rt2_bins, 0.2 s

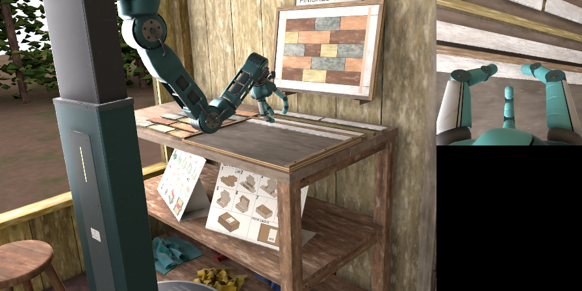R 591 -67 63, 42 -17 -89, -42 -91 -2, 50, tips 0 -33 152, 28 16 152, -29 17 152. Base. Camera -708 -1062 452, 67 68 -29, 69 -72 -8

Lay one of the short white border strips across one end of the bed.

0 128 134 129 96 131 187 169 128 128 128 128 128 128 128 128 128 128 128 128
